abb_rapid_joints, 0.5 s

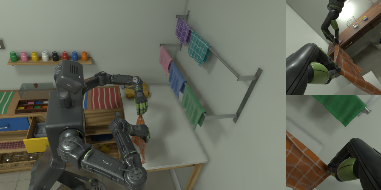R joints 90 42 -86 142 36 -98 92, 424 -102 468, 35 2 -94, 93 5 35, 0, tips 13 38 125, 18 46 124, 4 47 125, -13 47 122, -28 49 109. L joints 63 52 -55 99 128 -64 -62, 446 107 464, 3 -48 -87, 9 87 -48, 0, tips 14 -44 124, 23 -47 125, 4 -51 127, -13 -47 122, -27 -49 109. Torso joints 471. Base. Camera 131 -857 1383, 25 76 -60, 96 -25 10
T_ROB_R: MoveAbsJ [90.3,42.1,-85.7,142.3,35.9,-97.6,91.7], vmax, fine, tool0;
T_ROB_R: g_MoveTo 0.0;
T_ROB_R: Set_thumb [13.2,37.5,125.0];
T_ROB_R: Set_index [17.9,46.5,124.1];
T_ROB_R: Set_middle [4.3,47.2,125.4];
T_ROB_R: Set_ring [-12.8,46.6,121.6];
T_ROB_R: Set_little [-27.7,48.9,109.3];
T_ROB_L: MoveAbsJ [63.3,51.8,-54.8,98.7,128.4,-64.3,-61.6], vmax, fine, tool0;
T_ROB_L: g_MoveTo 0.0;
T_ROB_L: Set_thumb [14.2,-44.0,124.0];
T_ROB_L: Set_index [23.3,-46.9,124.6];
T_ROB_L: Set_middle [3.9,-50.7,127.2];
T_ROB_L: Set_ring [-12.6,-47.1,121.8];
T_ROB_L: Set_little [-27.3,-48.8,109.4];
Set_torso [471.1];
Set_base [0.0,0.0,0.0];

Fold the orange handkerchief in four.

T_ROB_R: MoveAbsJ [89.2,43.0,-86.1,138.5,34.6,-92.8,88.5], vmax, fine, tool0;
T_ROB_R: Set_thumb [17.9,62.2,115.3];
T_ROB_R: Set_index [19.4,35.6,119.7];
T_ROB_R: Set_middle [4.8,41.4,122.5];
T_ROB_R: Set_ring [-12.8,47.3,121.6];
T_ROB_R: Set_little [-27.6,49.2,109.3];
T_ROB_L: MoveAbsJ [55.7,54.0,-49.2,102.8,126.4,-56.5,-77.0], vmax, fine, tool0;
T_ROB_L: Set_thumb [17.7,-64.7,114.6];
T_ROB_L: Set_index [20.0,-36.6,120.1];
T_ROB_L: Set_middle [4.8,-41.2,122.3];
T_ROB_L: Set_ring [-12.6,-47.6,121.8];
T_ROB_L: Set_little [-27.4,-48.7,109.4];
Set_base [0.1,0.0,0.0];
